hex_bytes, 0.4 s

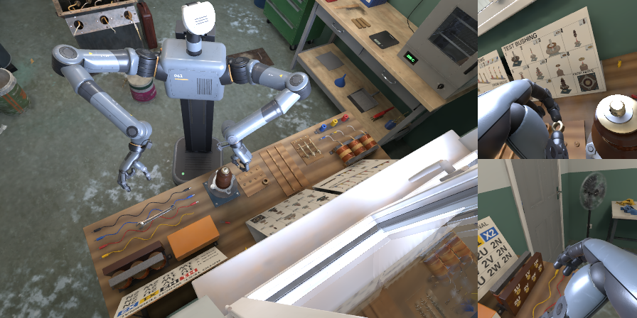R -294 1019 398, 36 76 -54, -84 0 -55, 72, tips 17 2 124, 28 91 125, 6 91 124, -13 40 66. L 144 1126 548, -7 99 -13, -86 1 51, 4, tips 17 -31 107, 25 -59 109, 6 -45 64, -14 -43 57. Base. Camera 1344, 11 88 46, 99 -12 0

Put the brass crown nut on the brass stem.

8008008008008008004058008008008008008008008008008008008009799564EF80B808727FFF8008008008008008008008047EE800800800800800800
